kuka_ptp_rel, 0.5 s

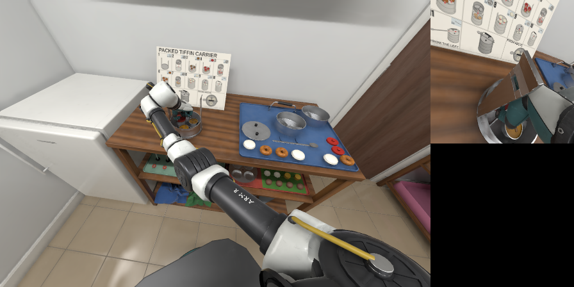R joints 70 -15 40 -39 -83 73, 735 -153 45, 13 9 -99, 50 -87 -1, 3, tips 17 33 106, 18 60 108, 6 43 68, -10 41 61, -21 40 55. Torso joints 233. Base. Head -25 40. Camera 137 -38 507, 60 -32 -73, -42 -91 6

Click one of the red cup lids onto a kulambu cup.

PTP_REL {A1 -0.39, A2 0.04, A3 -0.42, A4 -0.11, A5 0.67, A6 0.43}
GRIP(1.2)
